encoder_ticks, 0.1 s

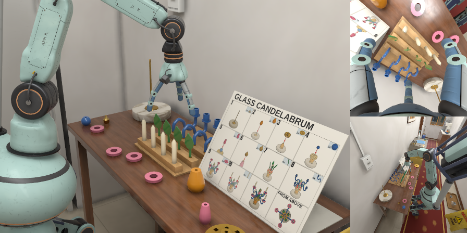R joints 44 5 108 9 59 -138, 300 -281 218, 0 0 -100, 0 100 0, 142, tips 0 -82 147, 71 41 147, -71 41 147. Torso joints 175. Base. Camera -537 -1146 669, 65 66 -38, 71 -70 -1
2547,2109,3272,2147,2724,480,142,0,-82,147,71,41,147,-71,41,147,175,0,0,2048

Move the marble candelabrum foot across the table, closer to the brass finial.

2525,2102,3274,2143,2726,504,140,0,-75,147,65,38,147,-65,38,147,175,0,0,2048
